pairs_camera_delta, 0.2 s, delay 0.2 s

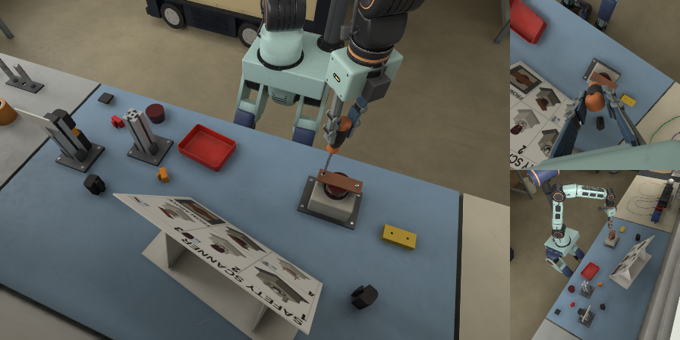R 173 -81 617, 1 54 84, 91 -35 22, 31. Base. Camera 1573, 0 -53 -84

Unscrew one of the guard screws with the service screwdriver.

position x=-3 y=-1 z=+4 rotation rx=-0.5 ry=-27.6 rz=-42.9 grip=-31 | base forward=+0 left=+0 turn_left=+0.0
